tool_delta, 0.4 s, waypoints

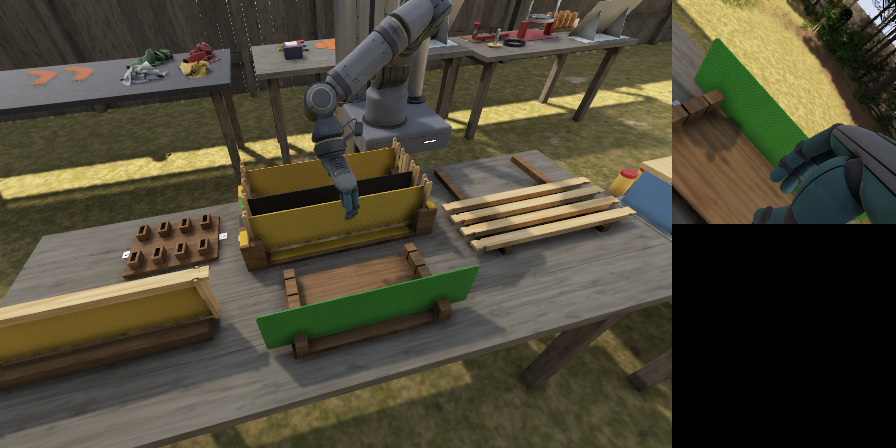R 11 426 497, 3 100 0, 30 -1 -95, 24, tips 13 21 105, 18 57 106, 4 57 106. Base. Camera 613, -2 69 72, 100 3 0

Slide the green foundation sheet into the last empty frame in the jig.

R490678534488496507501t500500500i500500500m500500500 B500500500
